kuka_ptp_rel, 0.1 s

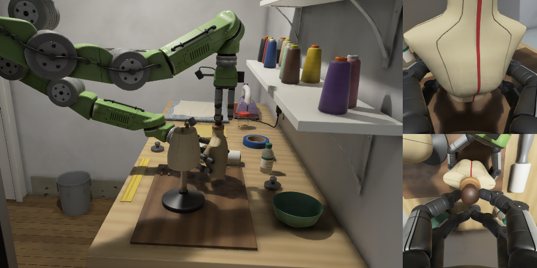R joints -21 61 5 51 112 155 57, 652 16 1140, 2 -2 -100, 23 97 -2, 22, tips 18 -18 147, 18 20 147, -18 8 143, -18 -7 143. L joints -7 -27 76 27 91 -33 9, 637 17 995, 78 -56 -28, -58 -81 2, 85, tips 18 52 147, 18 -49 147, -18 -46 146, -18 46 146. Torso joints 825. Base. Camera 460 -918 1410, 13 94 -33, 99 -12 4

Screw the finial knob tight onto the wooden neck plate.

R: PTP_REL {A1 0.19, A2 -0.75, A3 -0.11, A4 1.73, A5 -2.53, A6 2.81, A7 9.68}
R: GRIP(6.7)
L: GRIP(70.1)
